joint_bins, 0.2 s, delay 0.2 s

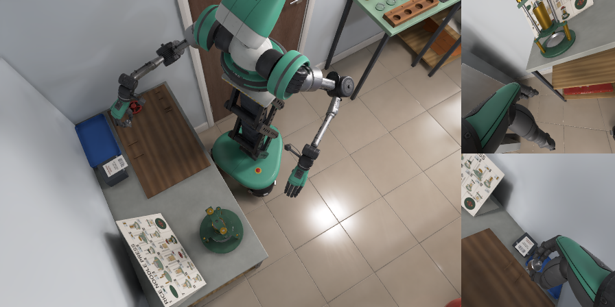R joints 32 40 -14 103 35 -87 21, 539 -311 322, 0 -1 -100, 100 -6 0, 20, tips 15 29 124, 23 65 125, 6 64 125, -10 43 56, -22 42 51. L joints -57 25 36 126 43 -46 0, 226 441 121, -1 -1 -100, -98 -18 2, 96, tips 15 12 123, 21 -101 126, 4 -106 126, -13 -107 122, -28 -104 102. Torso joints 439. Base. Camera 720 576 1609, -26 -29 -92, -65 76 -5

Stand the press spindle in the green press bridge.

135 125 124 126 130 125 123 14 128 128 128 128 128 128 128 128 128 128 128 128 128 128 128 128 128 128 128 128 128 128 255 128 128 128 128 128 128 128 128 128 128 128 128 128 128 128 128 128 128 128
